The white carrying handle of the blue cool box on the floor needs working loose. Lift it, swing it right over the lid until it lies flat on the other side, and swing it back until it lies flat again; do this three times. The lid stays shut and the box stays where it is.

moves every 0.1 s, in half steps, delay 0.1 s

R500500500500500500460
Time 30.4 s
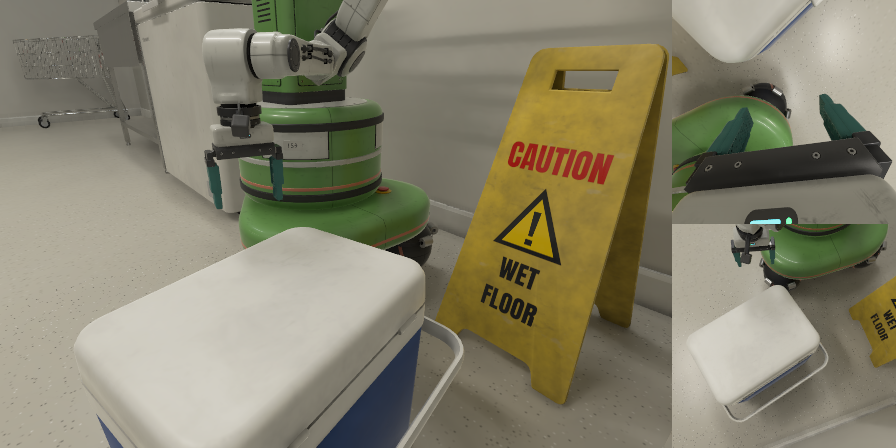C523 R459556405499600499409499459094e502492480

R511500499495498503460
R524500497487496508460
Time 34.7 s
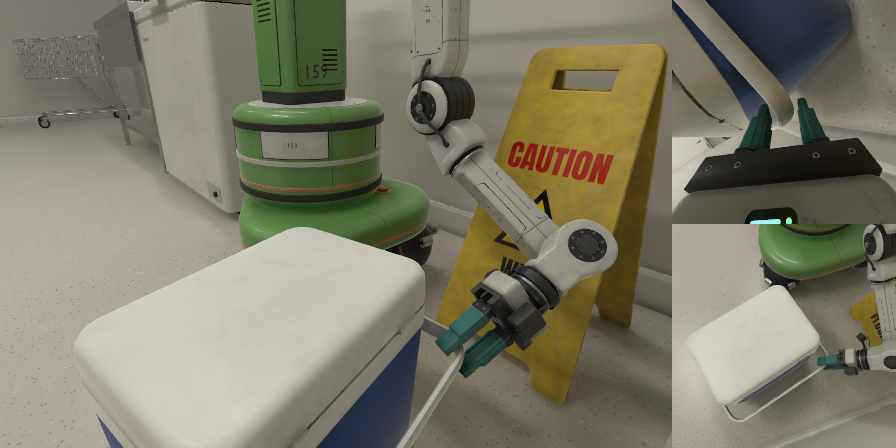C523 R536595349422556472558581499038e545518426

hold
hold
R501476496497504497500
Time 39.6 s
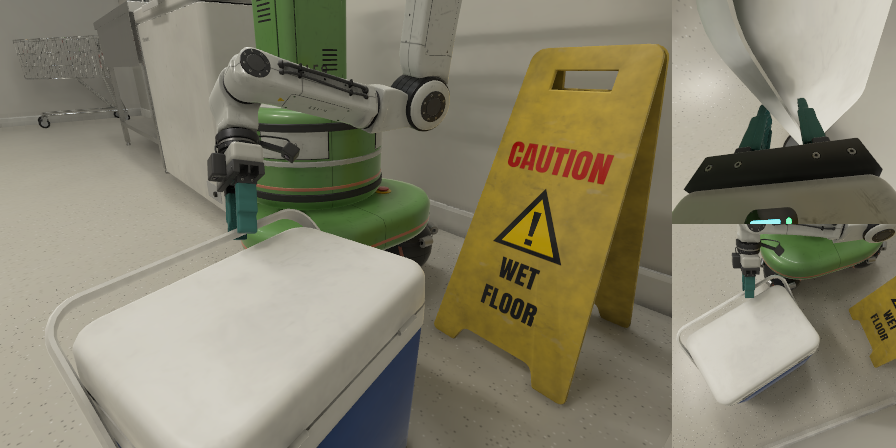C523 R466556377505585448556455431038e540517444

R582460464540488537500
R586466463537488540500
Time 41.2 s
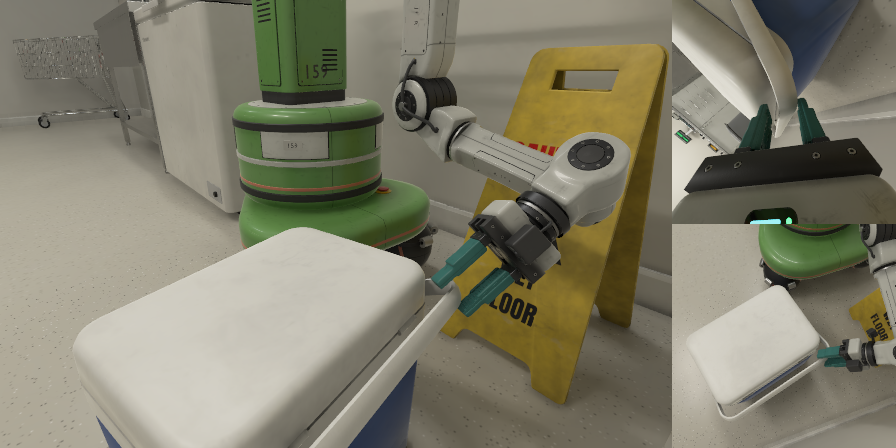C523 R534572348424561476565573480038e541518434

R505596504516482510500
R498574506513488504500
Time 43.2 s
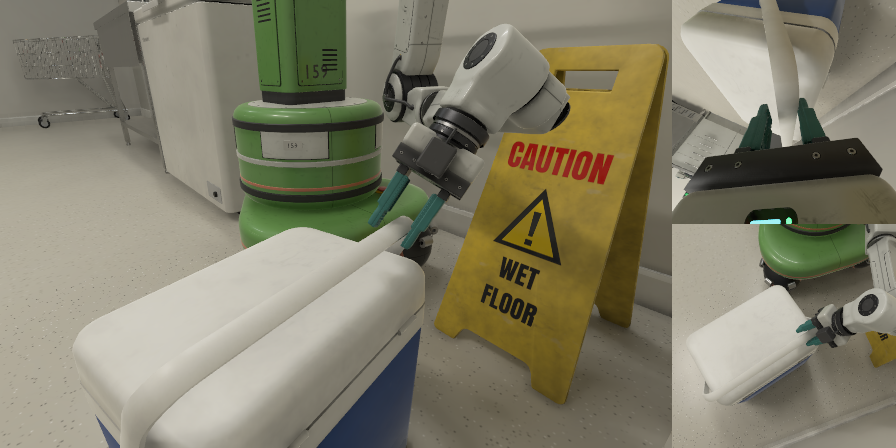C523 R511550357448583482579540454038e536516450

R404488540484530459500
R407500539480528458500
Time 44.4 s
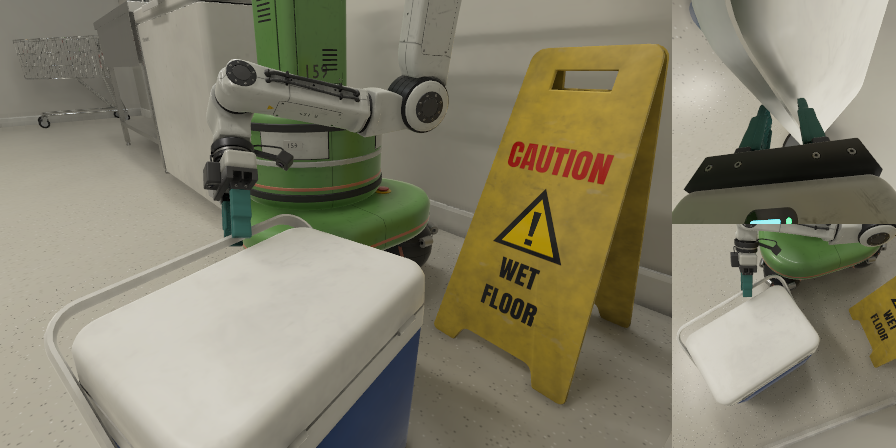C523 R456567380513571430545433441038e532518427

R474594502477510486500
R483590494487506489500
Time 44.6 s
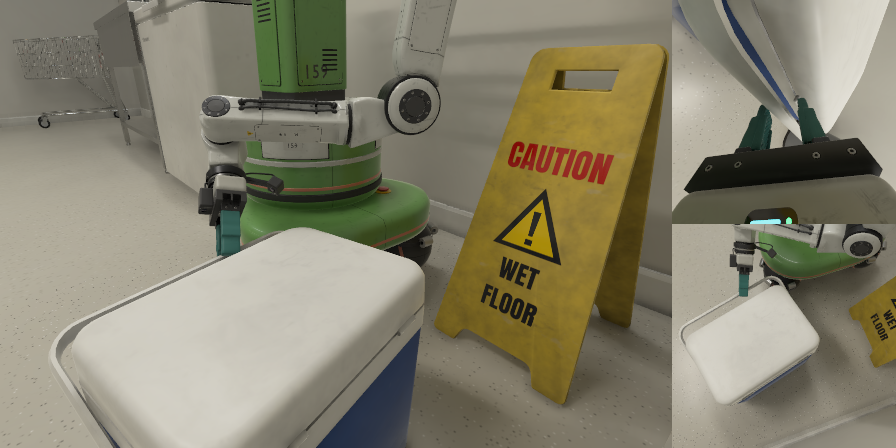C523 R453575381514563423539425446038e528517421

R490586492494506492500
R497568489500504494500
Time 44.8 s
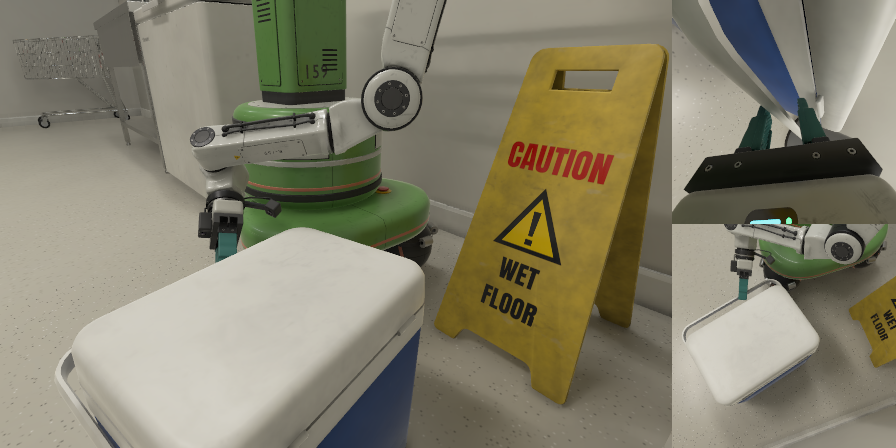C523 R451584381514557419534420450039e519514413

R503550492504502495500
R502528494503500497500
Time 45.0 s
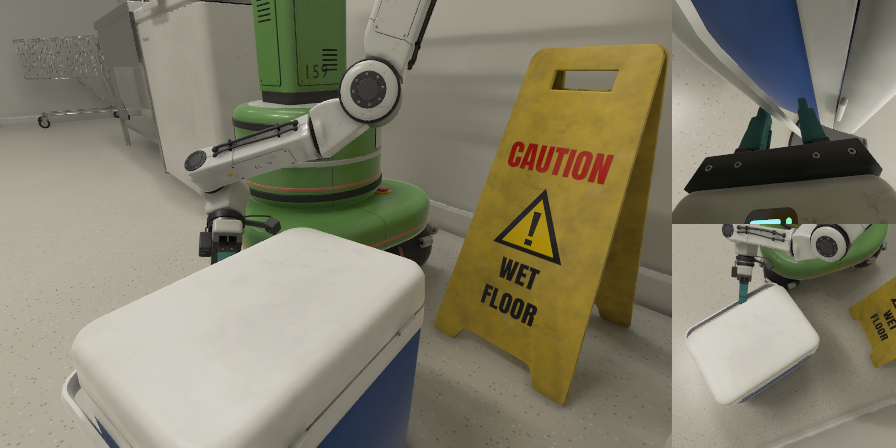C523 R451592380514555418531419450039e512512412

hold
hold
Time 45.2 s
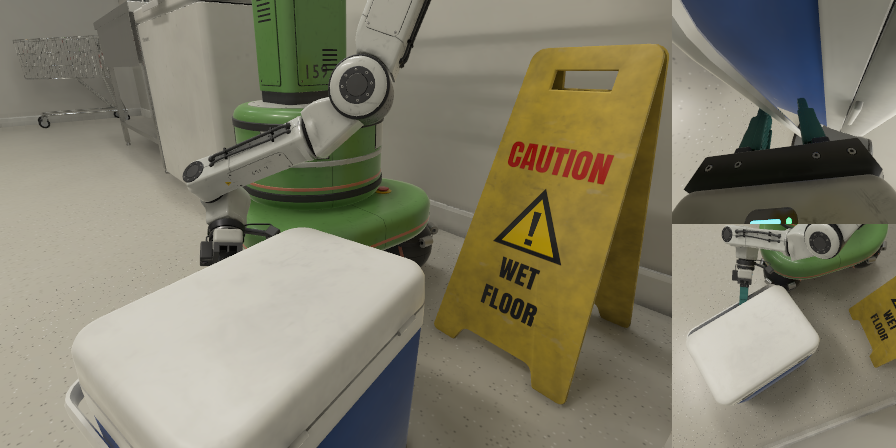C523 R451595379514555418530419450038e509511411

hold
hold
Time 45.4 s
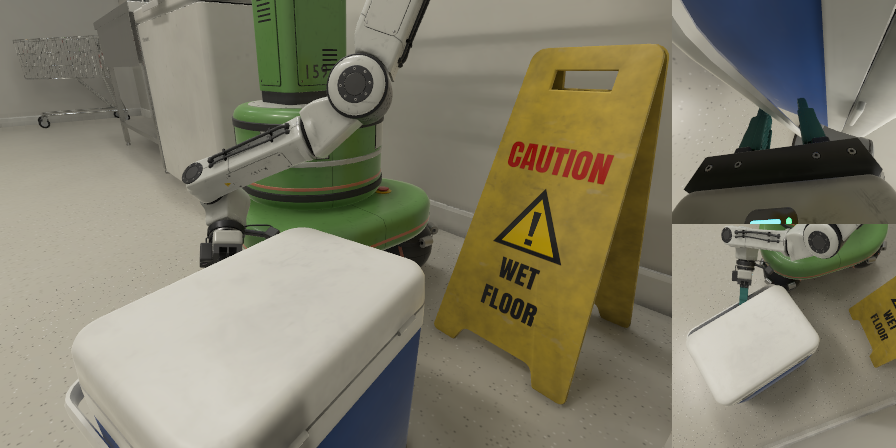C523 R451595379514556418530419450038e509510411

R501480504501498503500
R500454506501498504500
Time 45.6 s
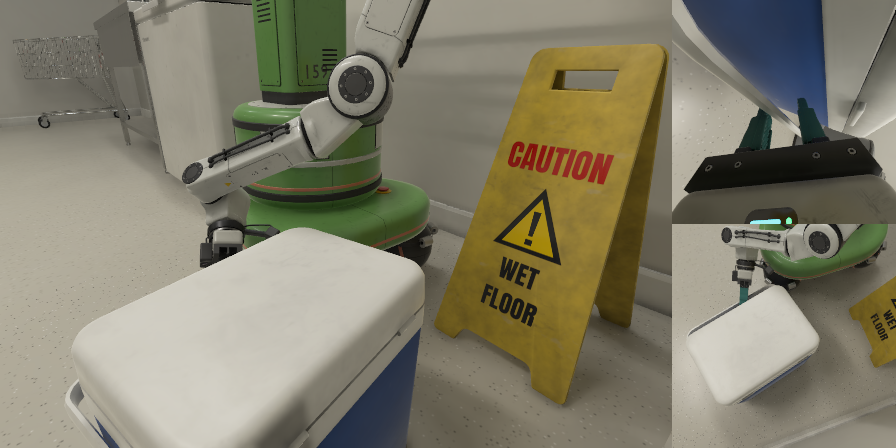C523 R451595379515556419530419450038e509511411

R506428508504496508500
R512412508508494509500
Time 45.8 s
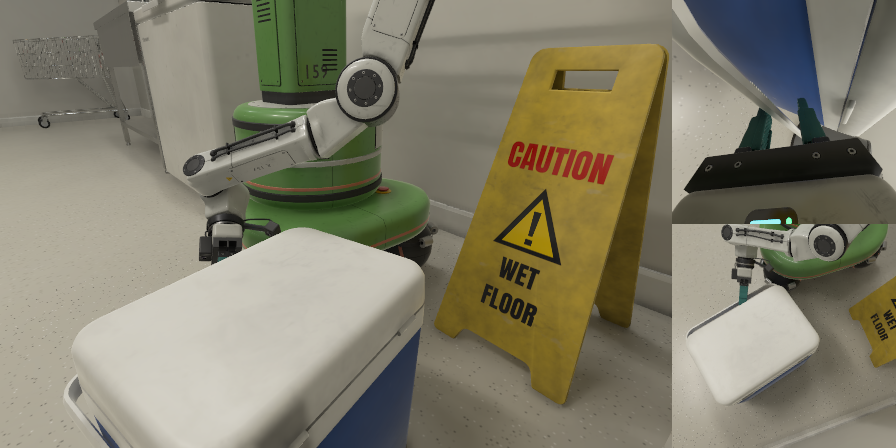C523 R451591380514557419532420449038e513512411

R520406504513492511500
R528404497521490513500
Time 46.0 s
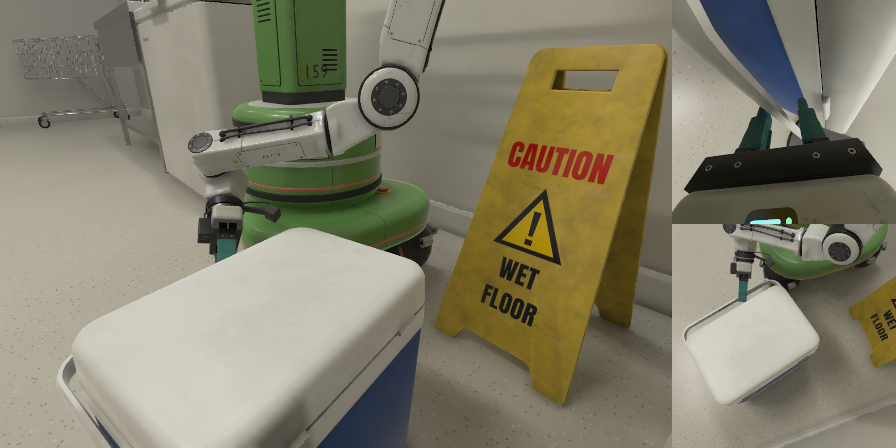C523 R452582381514560421536423447038e522515415

R538406487528488518500e566510619
R551412479537488523500e549500618
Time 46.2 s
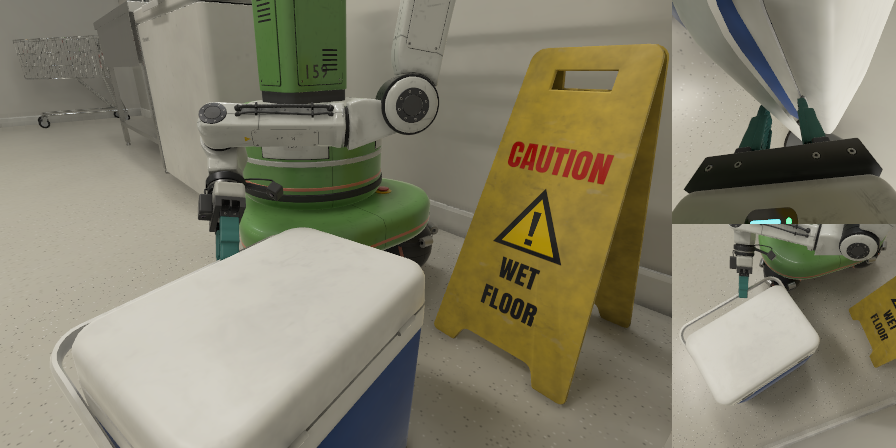C523 R454572381513567427541429443038e531517424

R566424473542488525500
R574438468543488529500
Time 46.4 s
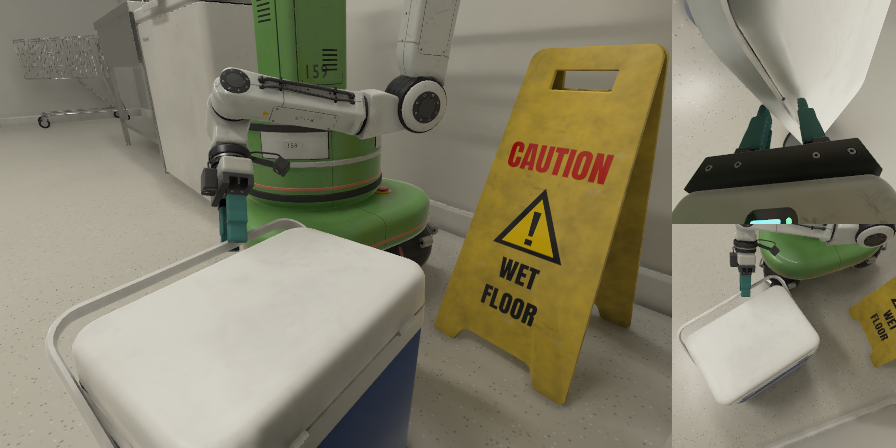C523 R459563379510577437549441436038e536518437

R579448465542490533500
R584458463541490535500
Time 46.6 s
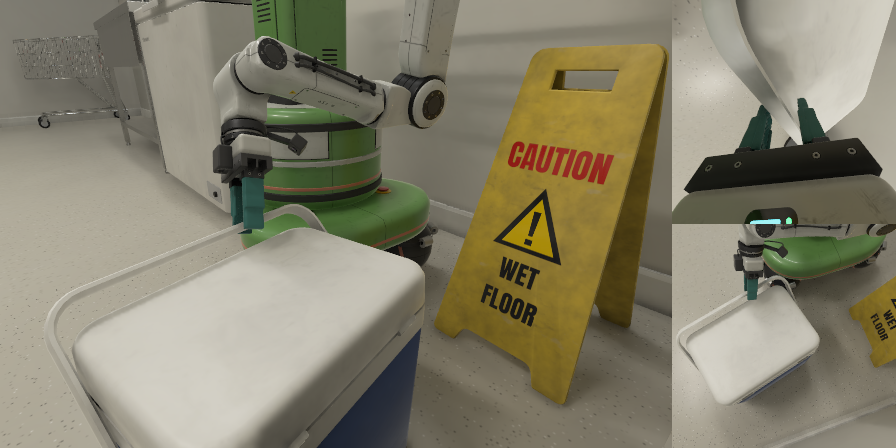C523 R468554375501589454559462429038e539516448

R587466461538488538500
R589472462535484541500
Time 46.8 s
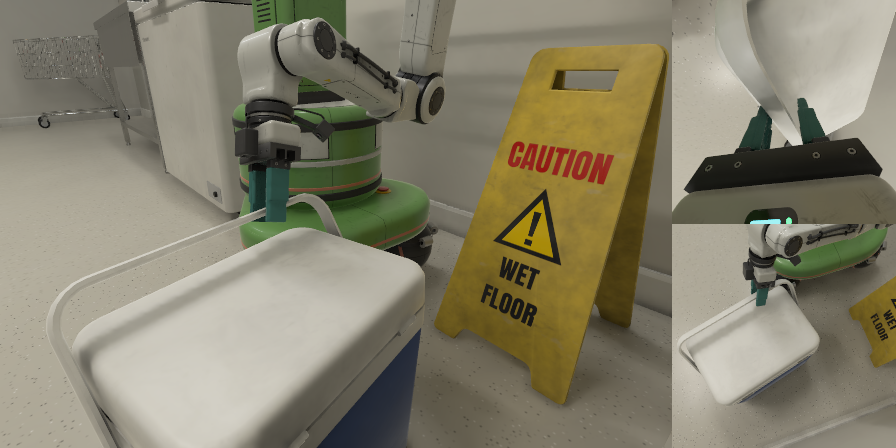C523 R477550371491594467566481427038e539515451

R589480462530480544500
R591490461523476544500
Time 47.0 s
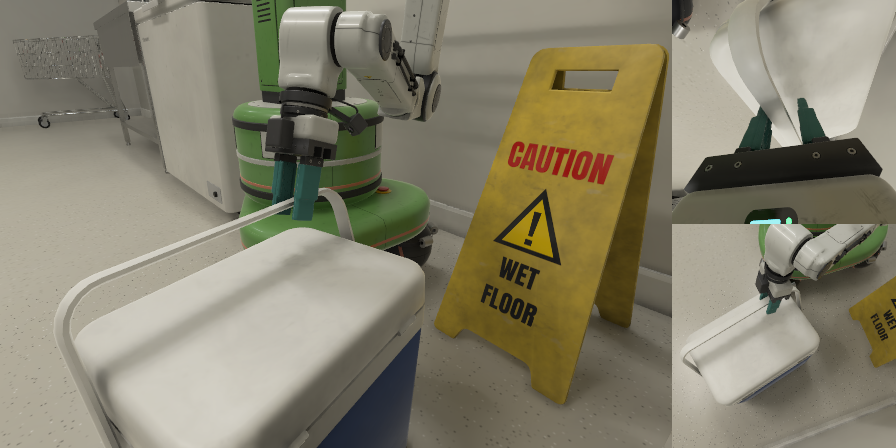C523 R487547367478595477572500430038e537515452

R593500461520472542500
R596508460516470541500
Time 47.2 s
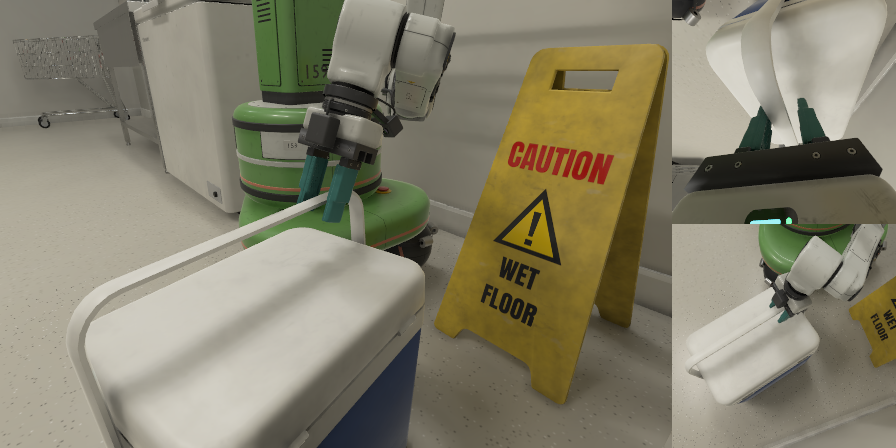C523 R494547364467593482575514436038e537515452

R596520460516470541500
R594532460514472540500
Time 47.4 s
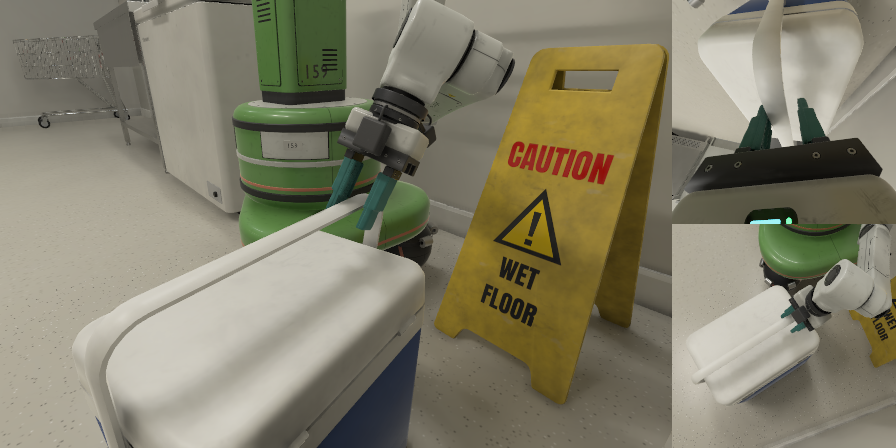C523 R504547360456588483579529445038e535515451

R591544461512474540500
R586558463512476540500
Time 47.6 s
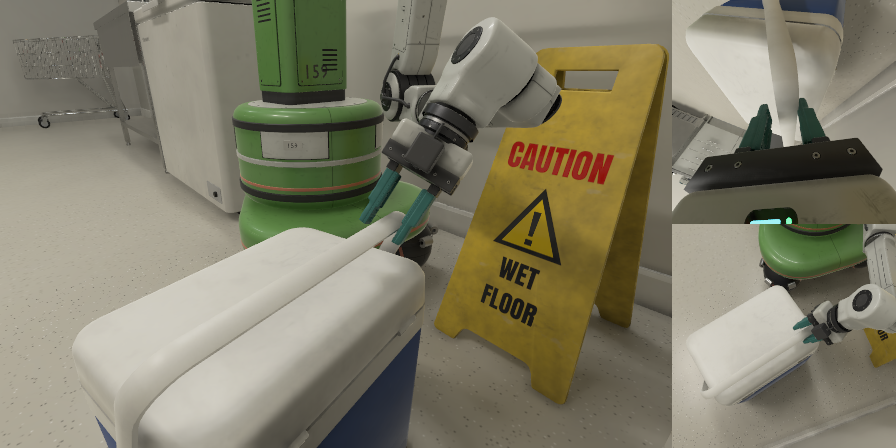C523 R516552355442579482578547458038e535516446

R578570467513476538500
R566586472514476534500
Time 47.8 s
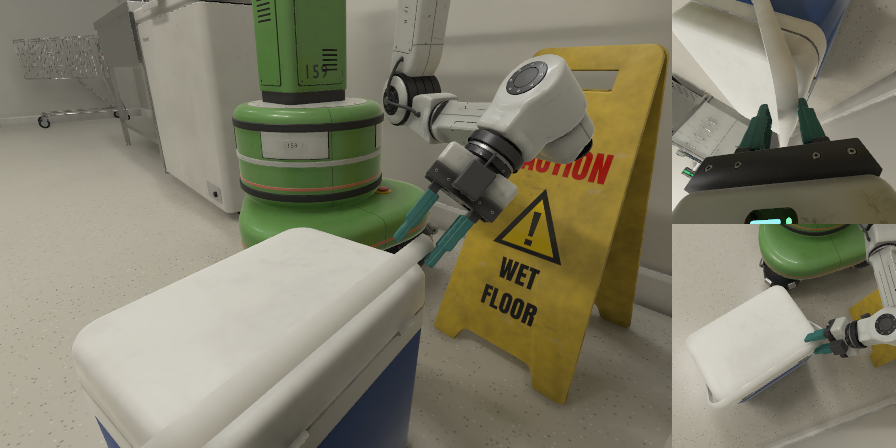C523 R523556352435573480574557464038e536517443

R551598479516476528500
R534610488518476523500
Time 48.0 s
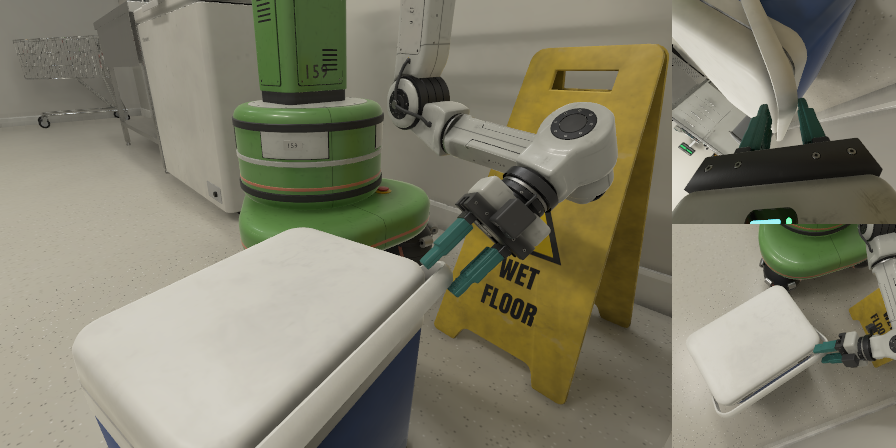C523 R531565349427565477568568474038e539518437

R521610494518478516500
R506598502515482511500
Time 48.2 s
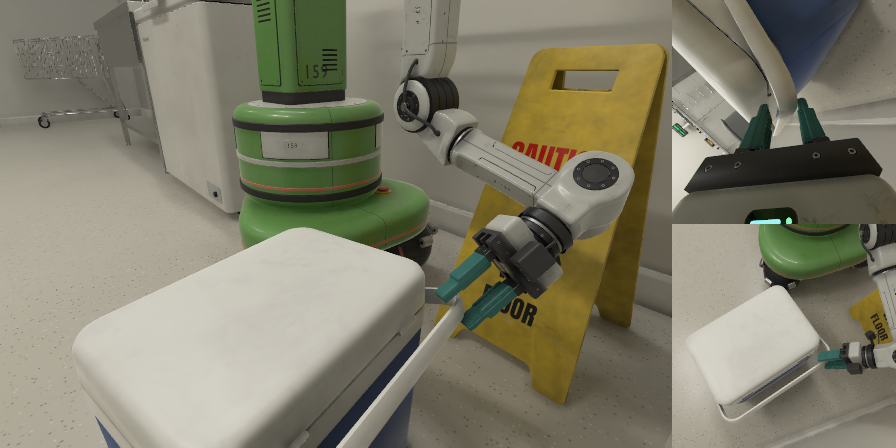C523 R535576347423559474564576484038e541518432

R498578506513486506500
R496556507511492504500
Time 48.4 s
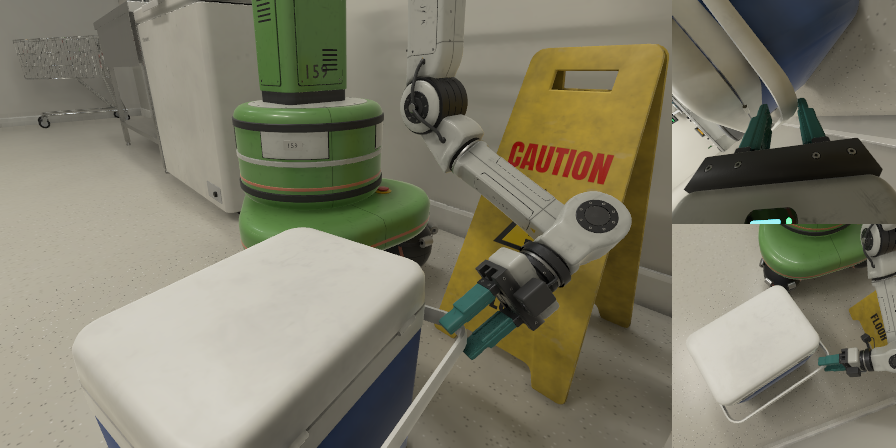C523 R536587347422556472560580492038e543518428

R496534505508496503500
hold
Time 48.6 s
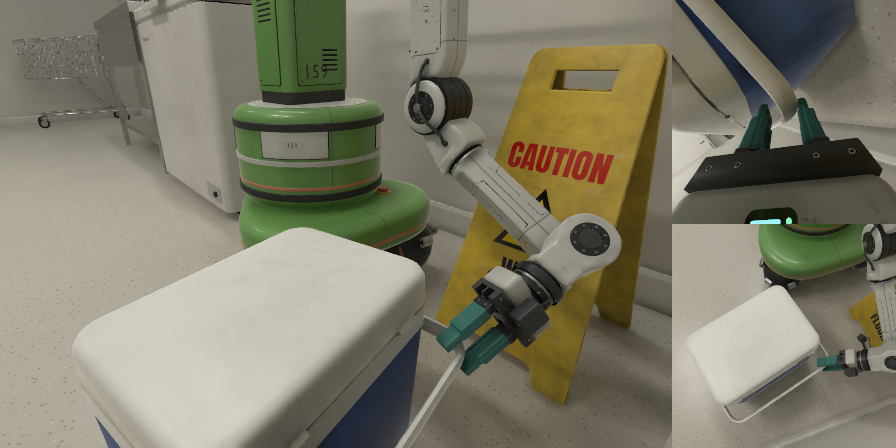C523 R535594348422555472558581498038e545518425

R499504502
R499500502501500498500
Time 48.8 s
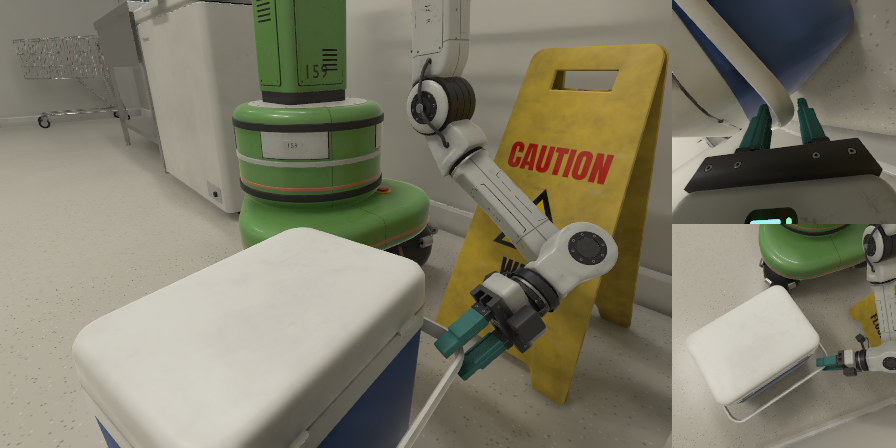C523 R535595348422555472558582499038e545518425

hold
R498498499
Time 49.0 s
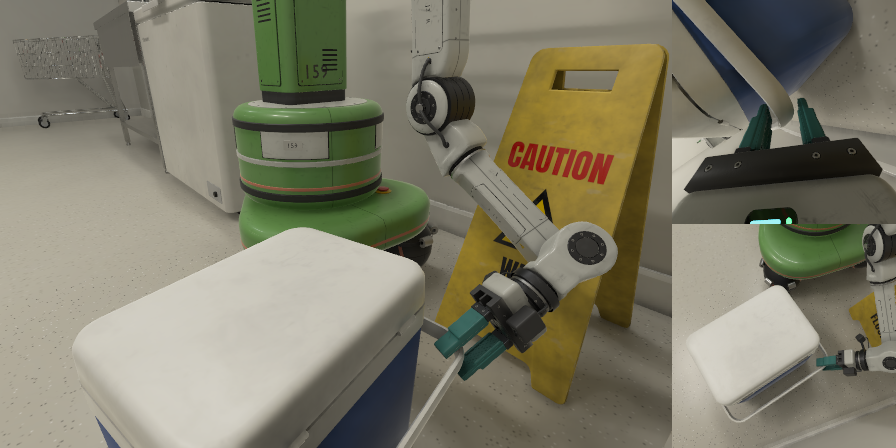C523 R535595348422556472558581499038e545518425

R501482498497502497500
R503458497493506496500
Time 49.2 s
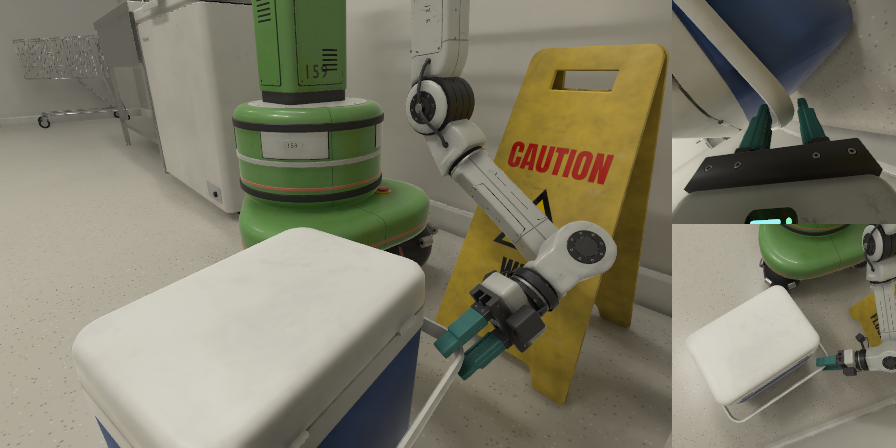C523 R535595348422556472558581499038e545518425

R501426496488514492500
R494400498485520489500
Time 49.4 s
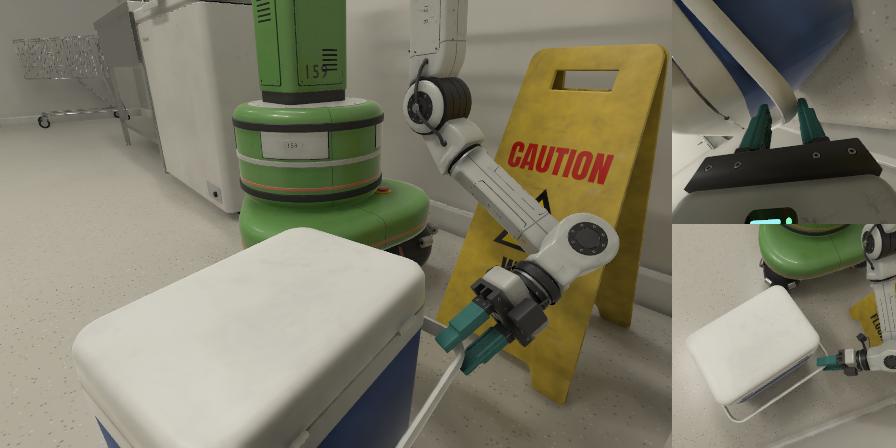C523 R536591348423557472560580496038e544518427

R482388504482522484500
R469386511482524479500
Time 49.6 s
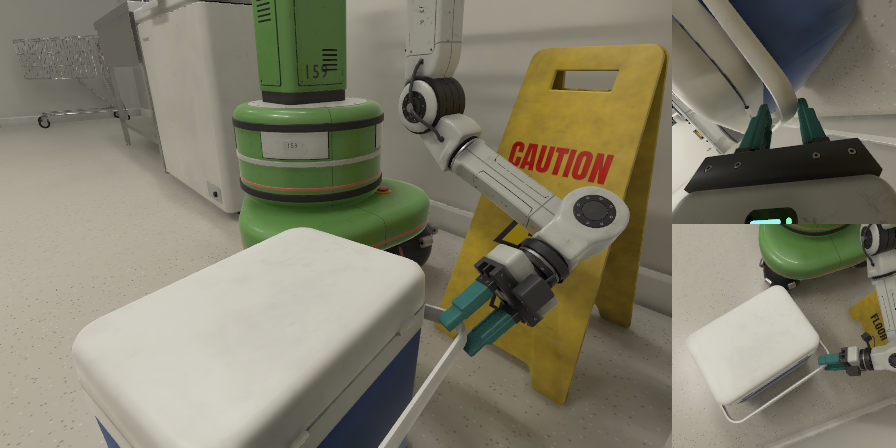C523 R535581348423559474563577488038e542518431

R451394520484524472500
R435406525485524468500
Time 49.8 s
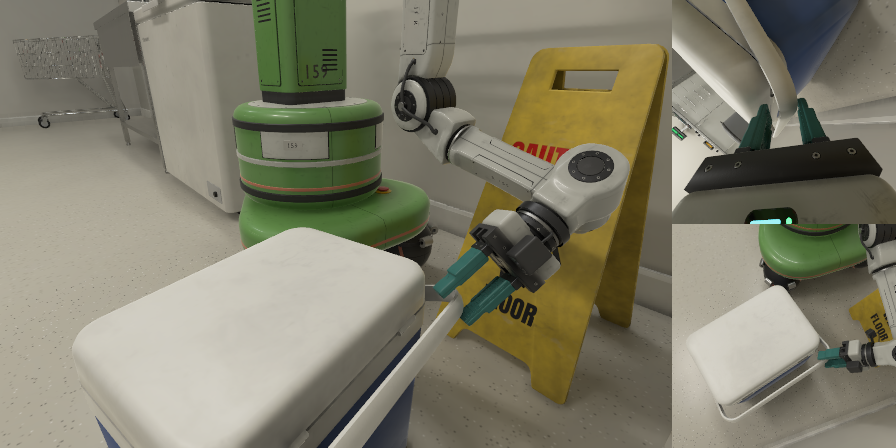C523 R533569349426563476568570478038e539518436

R420424532487526464500
R412438536487526462500
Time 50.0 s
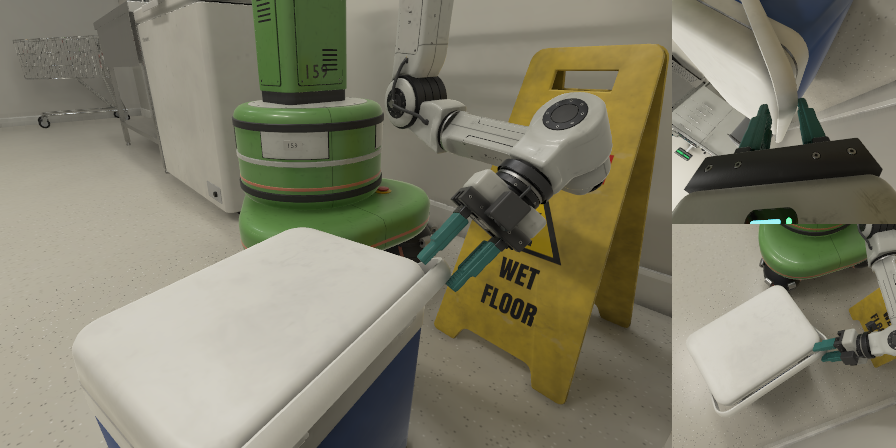C523 R524557352435573479575557466038e535517444

R407452539487526462500
R404462540487528462500
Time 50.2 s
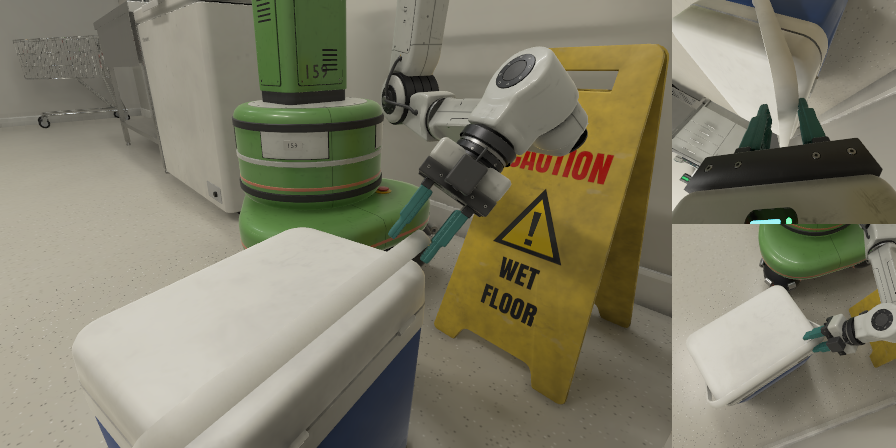C523 R515551356445581482579544457038e535516449

R404476540485530461500
R404486540484530461500
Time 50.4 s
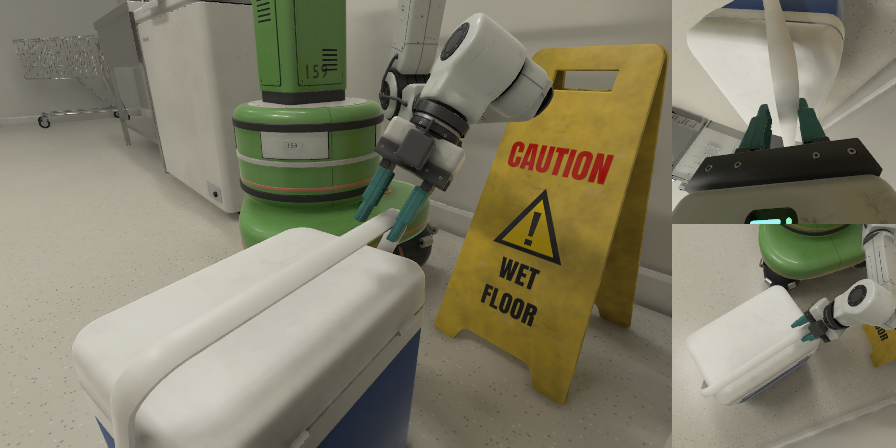C523 R505548360455588483579530447038e535515452

R405498538482528458500
R406508536479526457500
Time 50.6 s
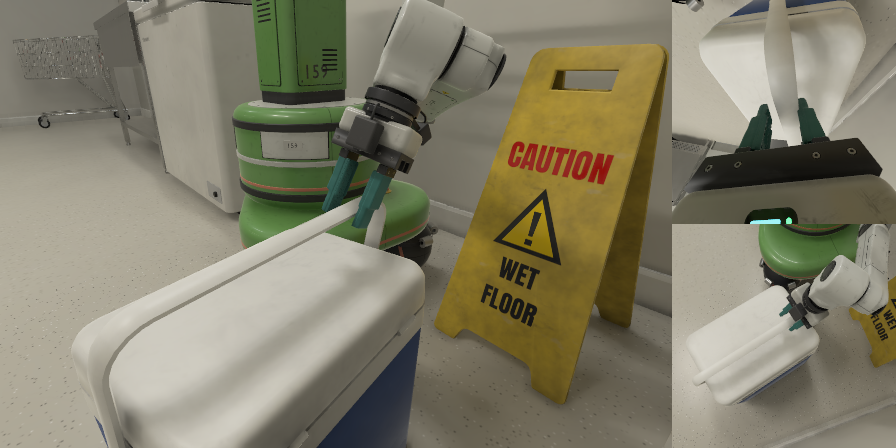C523 R498546363464591482577519439038e536515453

R410518535474522458500
R414524537468518458500
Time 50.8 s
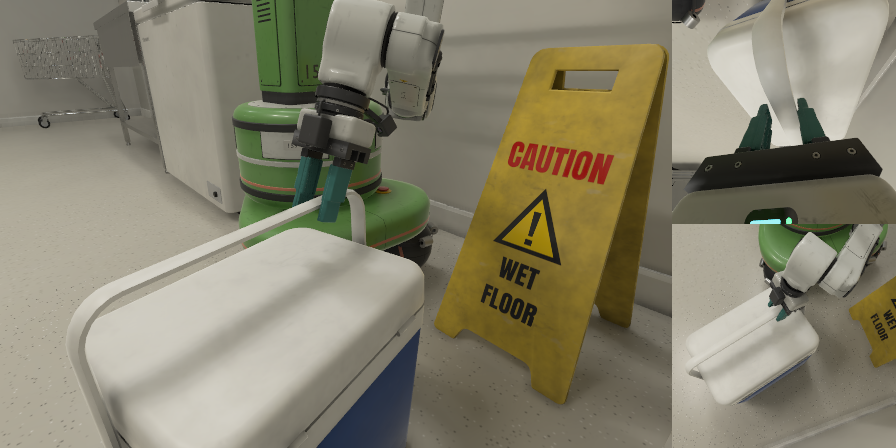C523 R487548367477595478573502431038e537515452

R416532535463512460500
R421538535458510463500
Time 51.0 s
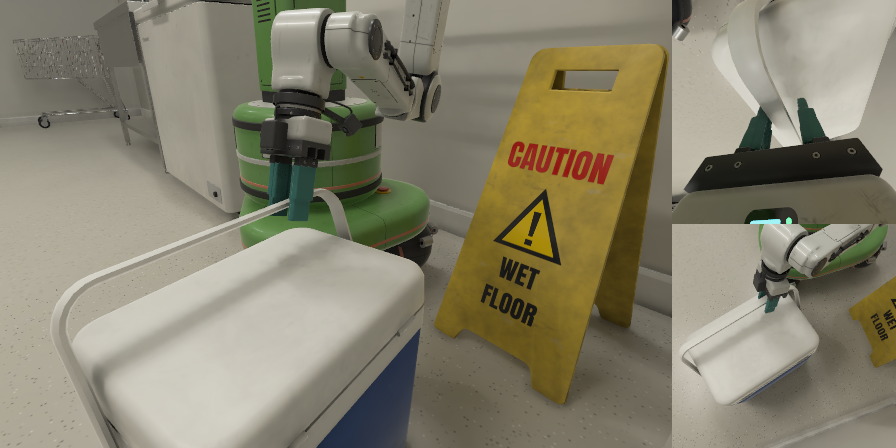C523 R478550371490595469567483427038e539515451

R423546533456510466500
R427556530456510468500
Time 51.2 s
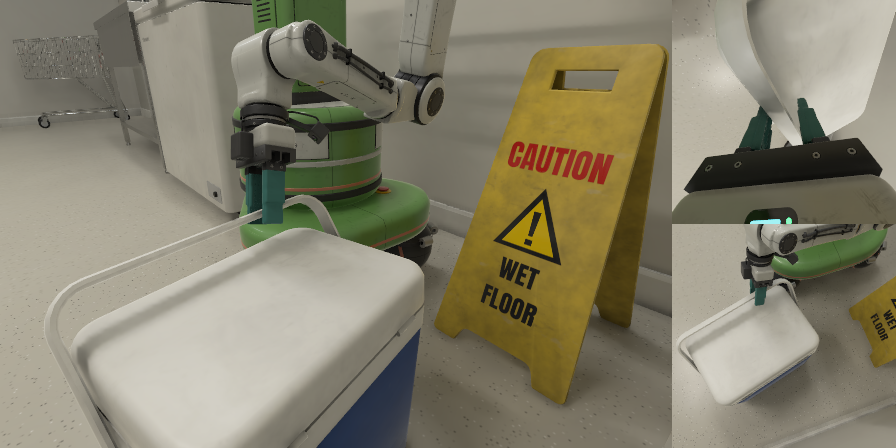C523 R470554375501590455560464429038e539516447

R437566525456512473500
R447578520459514478500
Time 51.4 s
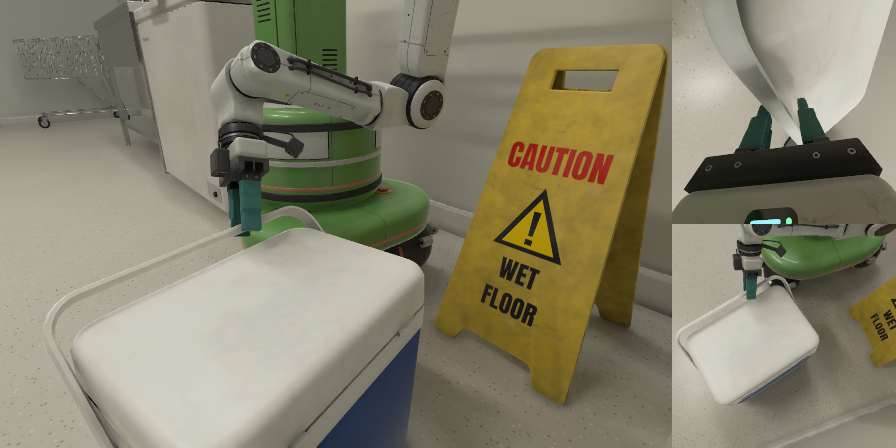C523 R460562379511578438550442436038e535518435

R460586514466512482500
R473588504475510485500e427482389
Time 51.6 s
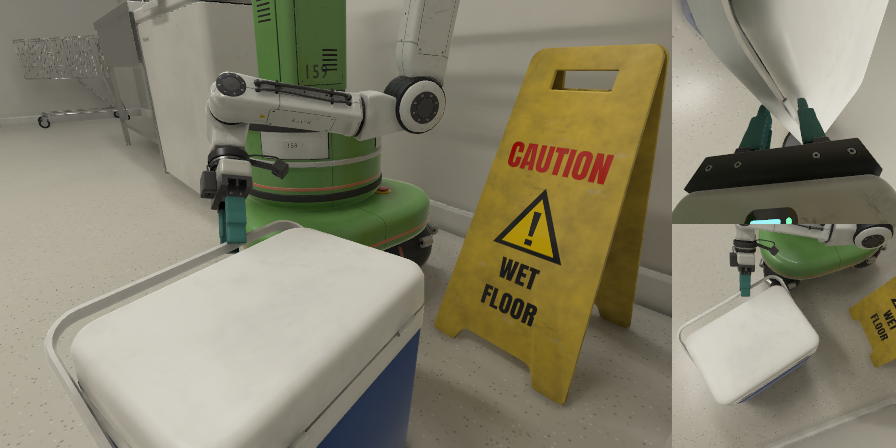C523 R455570381513567427542429443038e530517422

R480588497483508488500e414474423
R485586493492506491500e417474458
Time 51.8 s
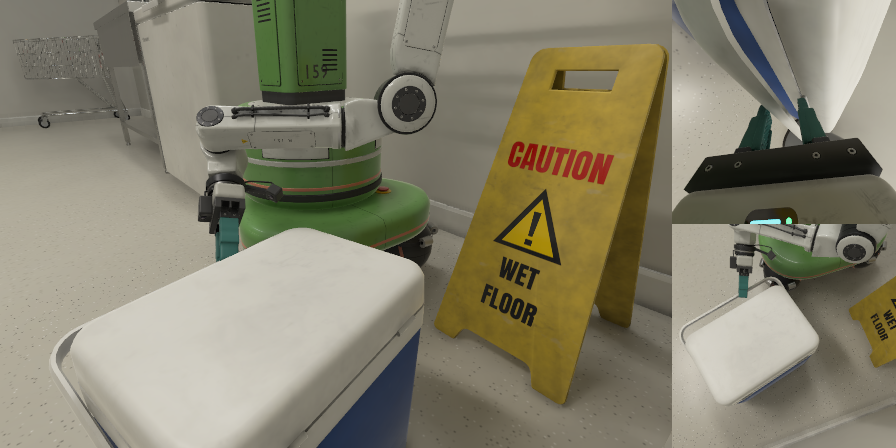C523 R453577381514561422537424448039e526516416

R493576489498504493500e427476480
R499558491502502494500e449482496
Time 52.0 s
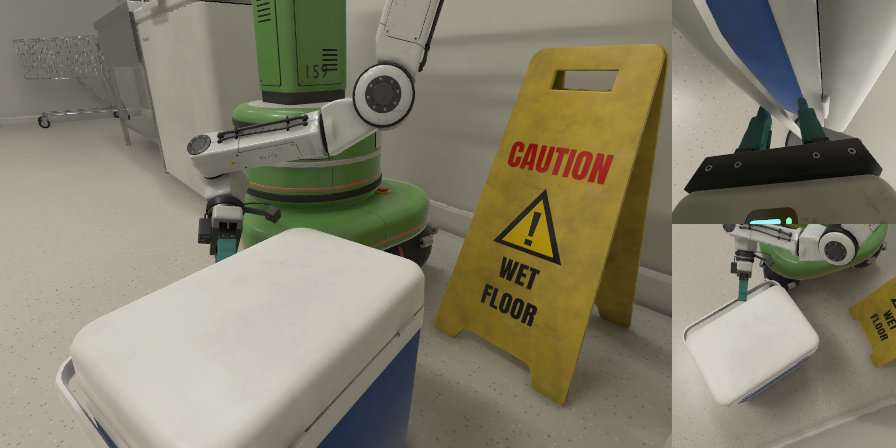C523 R451586380514556418533420450038e516513411

R500538494504502495500
R501520498
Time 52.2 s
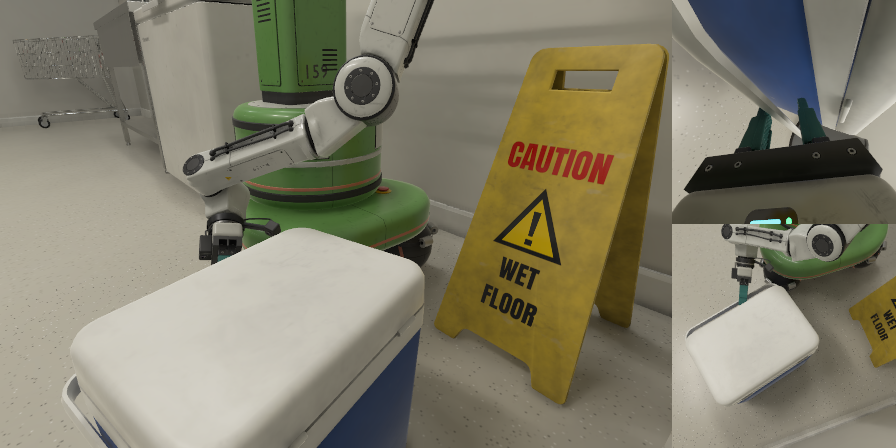C523 R451593379514555418531419451038e510511411

R502508501
hold
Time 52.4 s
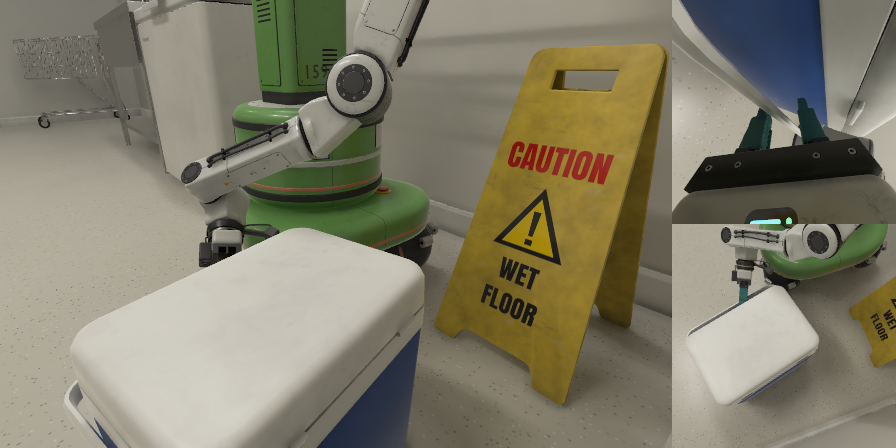C523 R451595379514556418530419450038e508510411

hold
hold
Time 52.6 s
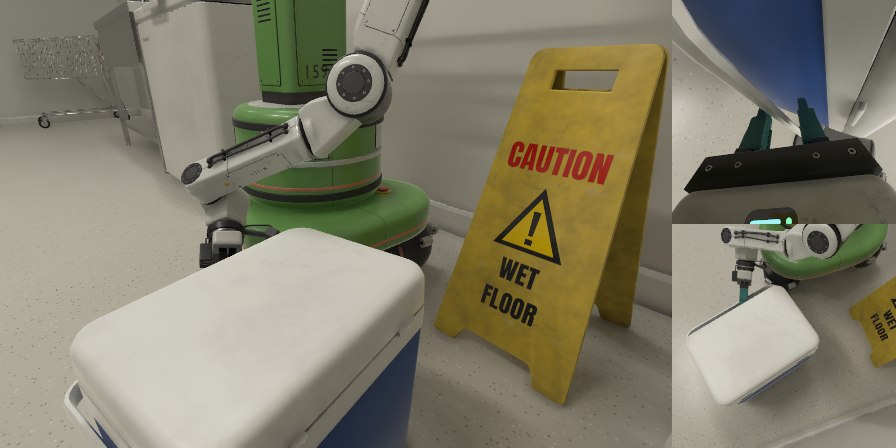C523 R451595379514556419530419449038e508510411

hold
R501478503499498502500
R501452504501496504500
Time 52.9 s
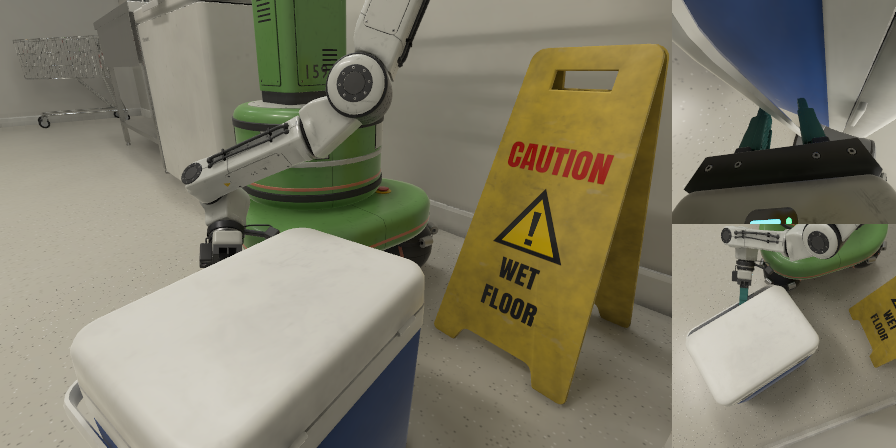C523 R451595379514557419530419449038e510511411

R506428506504496508500
R512414508506494508500
